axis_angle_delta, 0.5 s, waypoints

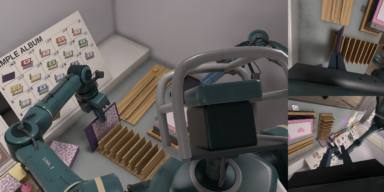R 443 -207 268, -11 88 -47, -80 20 57, 30. L 549 123 101, -10 -24 -97, -81 -55 22, 2. Base. Camera -287 255 1037, 67 -23 -70, -33 -95 0

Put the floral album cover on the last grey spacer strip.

right position: -1.7 -1.8 1.7; rotation: 0.78 0.40 -0.49 19.5
left position: 1.7 1.5 11.1; rotation: -0.61 0.78 -0.12 0.8; gripper: 0.0
base: 0.0 0.0 0.0
